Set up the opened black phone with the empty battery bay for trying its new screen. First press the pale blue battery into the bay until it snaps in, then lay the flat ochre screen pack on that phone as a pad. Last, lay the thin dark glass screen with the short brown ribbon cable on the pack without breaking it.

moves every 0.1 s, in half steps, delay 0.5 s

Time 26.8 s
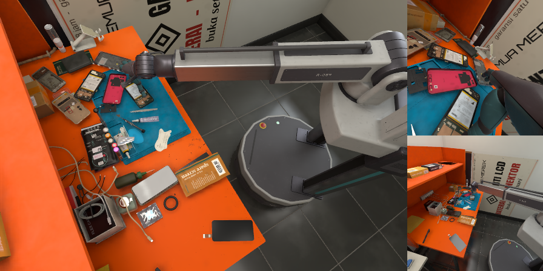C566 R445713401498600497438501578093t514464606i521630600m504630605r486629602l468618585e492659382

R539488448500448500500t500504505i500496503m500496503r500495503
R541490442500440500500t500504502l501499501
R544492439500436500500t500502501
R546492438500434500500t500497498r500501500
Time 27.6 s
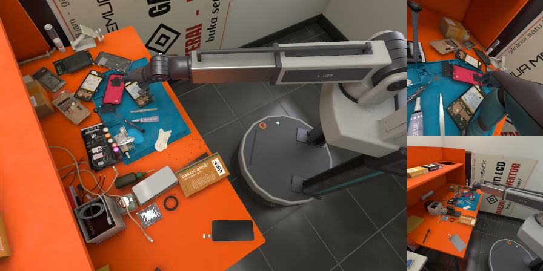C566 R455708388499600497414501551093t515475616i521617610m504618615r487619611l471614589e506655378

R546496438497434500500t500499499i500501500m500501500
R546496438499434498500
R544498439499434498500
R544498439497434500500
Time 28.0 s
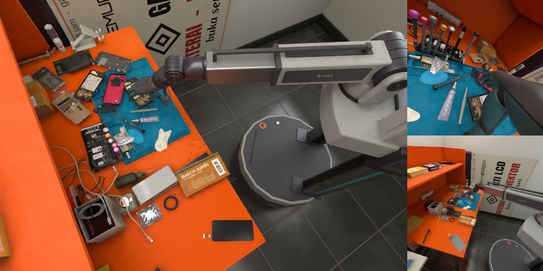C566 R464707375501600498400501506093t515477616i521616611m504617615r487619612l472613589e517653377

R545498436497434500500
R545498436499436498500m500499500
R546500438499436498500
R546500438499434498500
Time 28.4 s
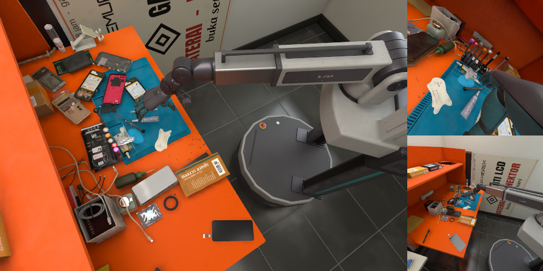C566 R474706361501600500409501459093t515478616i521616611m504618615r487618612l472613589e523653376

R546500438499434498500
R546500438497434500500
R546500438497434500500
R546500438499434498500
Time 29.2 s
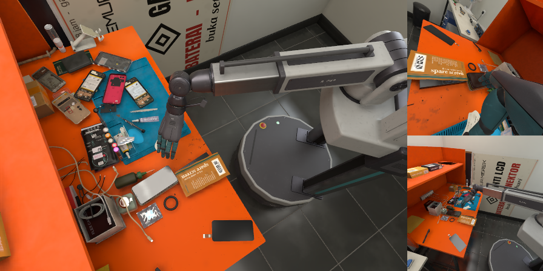C566 R494706334500600501482501402093t515477616i521616611m504617616r487618612l472613589e520652363

R527504462499468498500
R521504472499482498500
R514504482
R507504490
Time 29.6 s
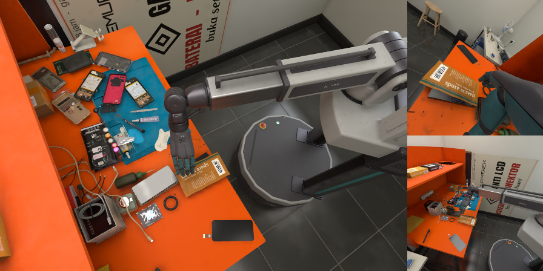C566 R504706320499600500529501404093t515477616i521616611m504617616r487618612l472613589e517652350

hold
R500500500500500500500
hold
hold
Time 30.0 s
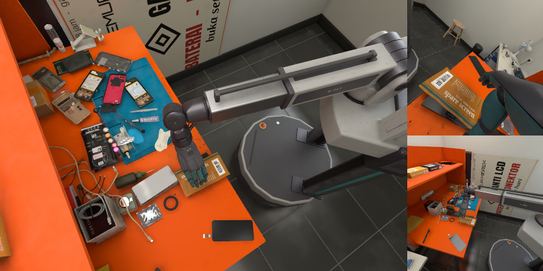C566 R510707311499600500552500415093t515477616i521616611m504617616r487618612l472613589e517653339

R510508503500498500500
R519520506500494500500
R529536506500492500500
R534546505500492500500
R529542506500494500500
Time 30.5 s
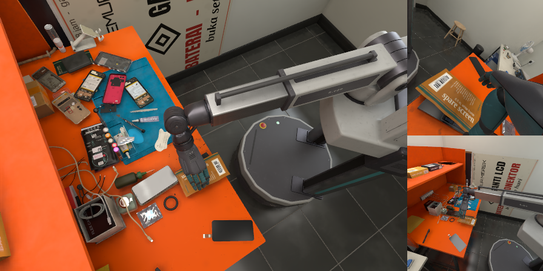C566 R511708310499600500553500415093t515477616i521616611m504617616r487618612l472613589e517654338

R519532506
R510522503
R504514502
hold
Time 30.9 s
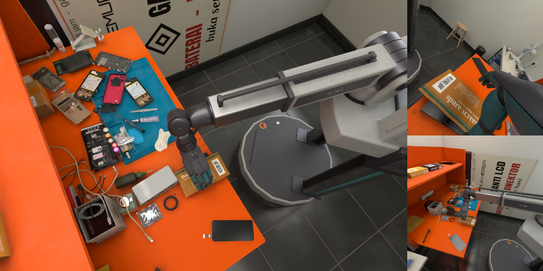C566 R515712310499600500556500417093t515477616i521616611m504617616r487618612l472613589e520657338

R500502503
hold
hold
hold
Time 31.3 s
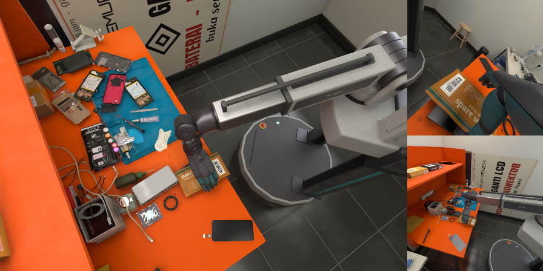C566 R519719311499600500558501419093t515477616i521616611m504617616r487618612l472613589e524664338

R498504501
R498508501
R500512503
R500512503
R498510501
R498510501
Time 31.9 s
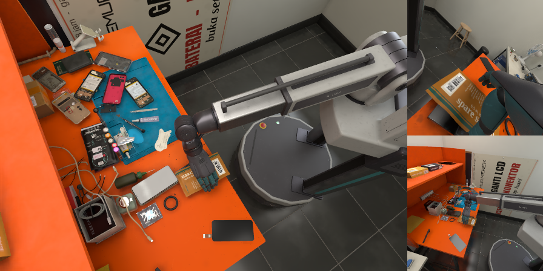C566 R519720311499600500558500419093t515477616i521616611m504617616r487618612l472613589e525664338

R500508503
hold
hold
Ri500498501r500498501
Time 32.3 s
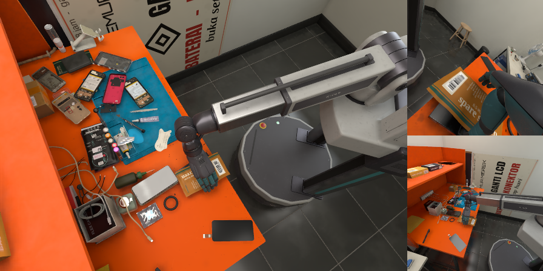C566 R519723311499600500558500419093t515477616i521616611m504617616r487618612l472613589e524667338

Rt500504501i500495503m500496502r500494503l500497503
Rt500507503i500492505m500493505r500491505l500494505
Rt500510505i500490506m500490506r500489506l500491507
Rt500510506i500489506m500489506r500489505l500490507
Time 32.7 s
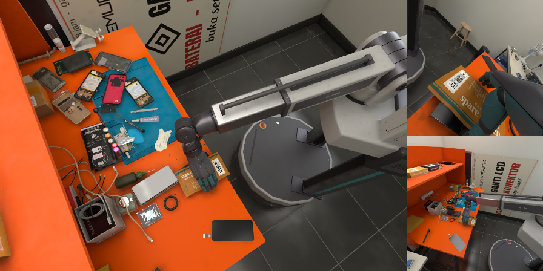C566 R519724311499600500558500419093t515477616i521616611m504617616r487618612l472613589e524668338

Rt500501501i500493503m500488503r500490503l500491506
R500500500t500495497i500502499m500488502r500492501l500491505
Rt500496497i501500500m500502500r500498500l500496502
Rt500504500i500495502m500501500r500499500l500498501
Rt500512503i500490503m500501500r500498500l500499501
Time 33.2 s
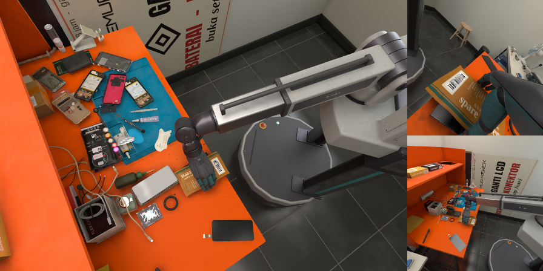C566 R519724311499600500558501419093t515483618i521608617m504609621r487608618l472606595e524668338

Rt500499500i500499501m500498500r500498500l500505497
Ri500502500m500496500r500496500l500503499
Rm500496500l501500500
Rm500496500r500497500
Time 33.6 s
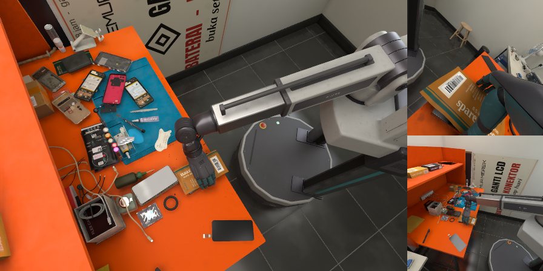C566 R519724311499600500558501419093t515481618i521605618m504601623r488600620l472597600e524668338

Rt500501500m500501500r500501500l500497502
Rt500508502i500497501m500501500r500499500l500497502
Rt500513504i500495502m500499500
Rt500513504i500494502m500497500r500499500l500498501
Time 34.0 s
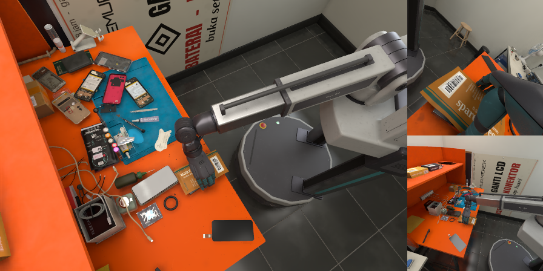C566 R519724311499600500558501419093t515483619i521603619m504600623r488598620l471600599e524668338

Rm500496500r500497500
Rt499508501i500494502r500496501
hold
Rt499507501
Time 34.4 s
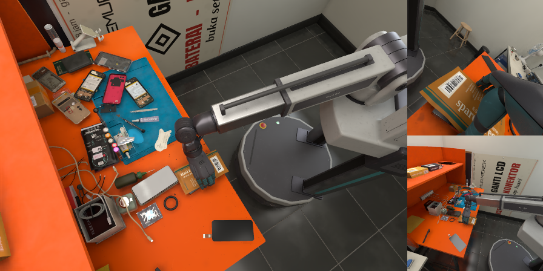C566 R519724311499600500558501419093t515485619i521602619m504598623r488596620l472596601e524668338

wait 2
R498498501
R498494501
R500486503t498507501r500497500
R500476503
R500466503
R500458503t497506500r501496501
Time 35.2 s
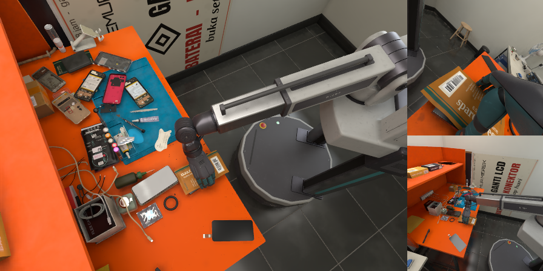C566 R519724311499600500558501419093t516487621i521602619m504598623r487597620l472595602e524668337

R500456503
R498458501
R500468500
R500476500
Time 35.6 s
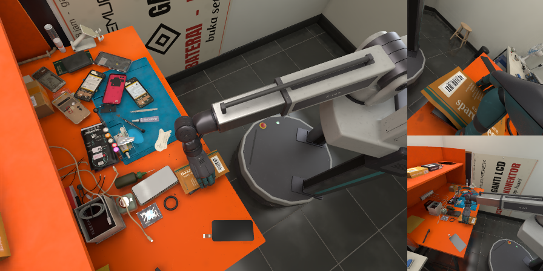C566 R519721311499600500558501419093t516487621i521602619m504598623r487597619l472595602e524665338

R500488503
hold
hold
R497498502
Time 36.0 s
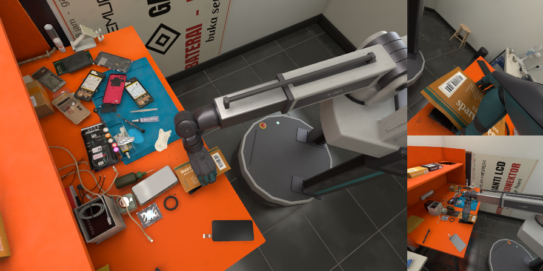C566 R519712311499600500558501419093t515487620i521602620m504598623r488597619l472595602e525658338

R490494510
R483490520
R476488531500510500500
R468490537500520500500
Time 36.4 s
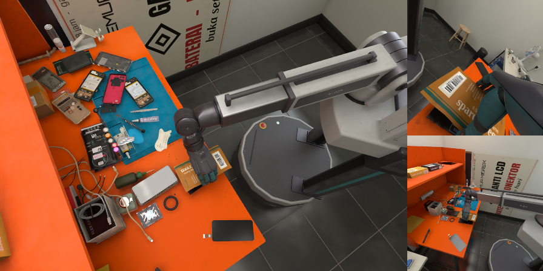C566 R519709311499600500558500419093t515487620i521602620m504598623r488597619l472595602e525655338

R459492546500530500500
R452494553500536500500
R450496557500538500500
R449496556500538500500
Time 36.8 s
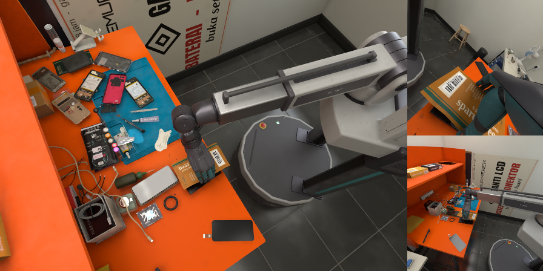C566 R517708313499600500558500418093t515487620i521602620m504598623r488597619l472595602e523654339

R451496554500540500500
R451498554501540502500
R450498557501538502500
R450498557501538502500t499506501i500494502m500495501r499497501
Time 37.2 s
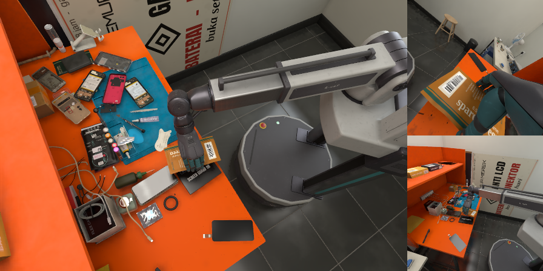C566 R508707323499600500537500407093t515487620i521602620m504598623r488597619l472595602e520653350

R450500557501538502500
R451500554501538502500
R451500554500538500500
R450500557500538500500
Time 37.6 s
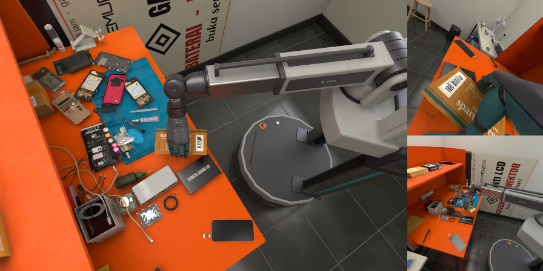C566 R498706335500600500509500400093t515487620i521602620m504598623r488597619l472595602e517653362

R450500557501538502500
R450500557501540502500
R451500554501540502500
R451502554501538502500t499507501r501498500
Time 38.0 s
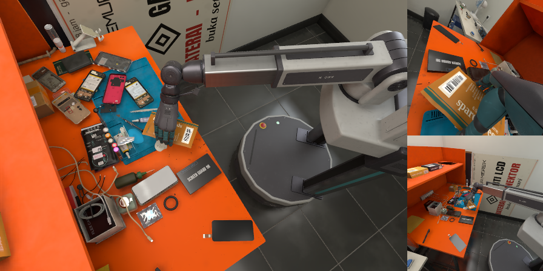C566 R487706347500600501481501402093t515487620i521602620m504598623r487597620l472595602e514652373

R451502554501538502500
R450502557501538502500
R450502557501538502500
R451502554501538502500
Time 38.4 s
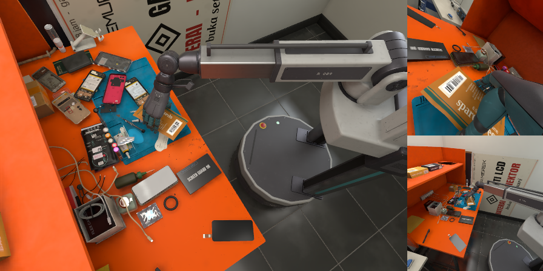C566 R476706359500600501453501412093t515487620i521602620m504598623r487597620l472595602e511653382

R451504554501538502500
R451504554501540502500
R451506554501540502500
R451506554501536502500
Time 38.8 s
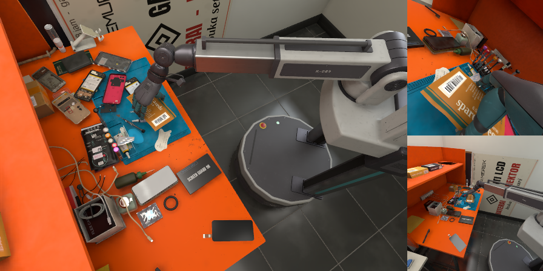C566 R466707370500600501430501428093t515487620i521602620m504598623r488597620l472595602e508653389

R456506551500528500500
R461508544500522500500
R470510533
R478510524
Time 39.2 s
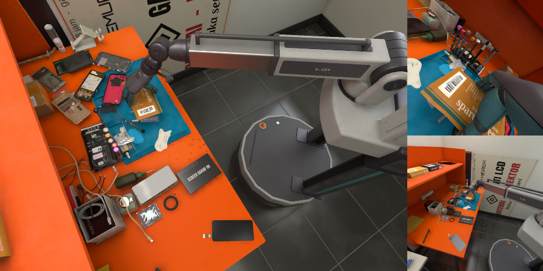C566 R455708382500600501413501452093t515487620i521602620m504598623r488597620l472595602e503654394

R488506514
R496502505501500502500
hold
hold
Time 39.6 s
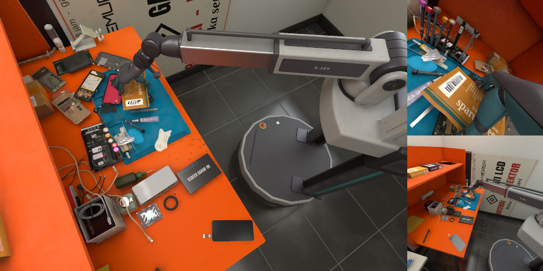C566 R446709392501600501405501470093t515487620i521602620m504598623r488597620l472595602e496655399

hold
R508506504
R518516507
R530530510
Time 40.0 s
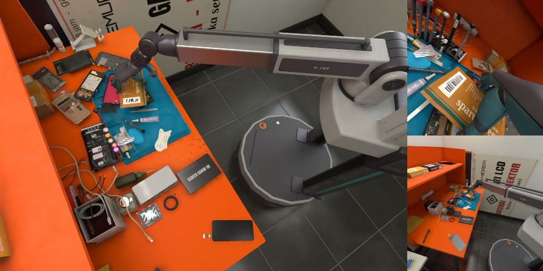C566 R444711394500600501405501470093t515487620i521602620m504598623r488597620l472595602e494657401

R536542511
R530540510
R518528507502500499500
R507516502
R503510500
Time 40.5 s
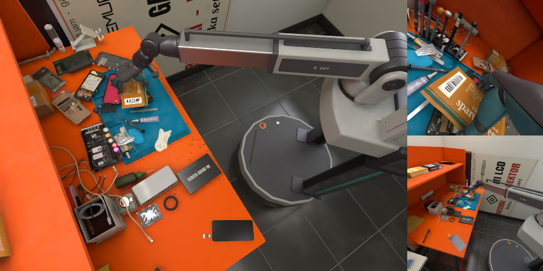C566 R446712395500600501405501470093t515487620i521602620m504598623r488597620l472595602e496658402

hold
hold
hold
R500500503
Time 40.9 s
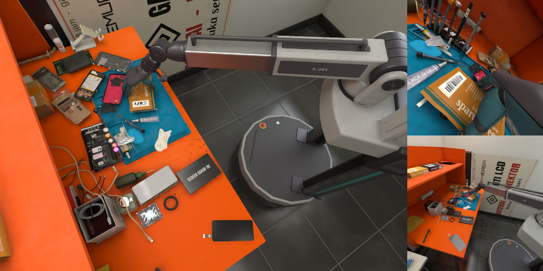C566 R452720397500600502405501470093t515487620i521602620m504598623r488597620l472595602e501665403

R500504503
R501508502
R500508500
R500506500
R500506500
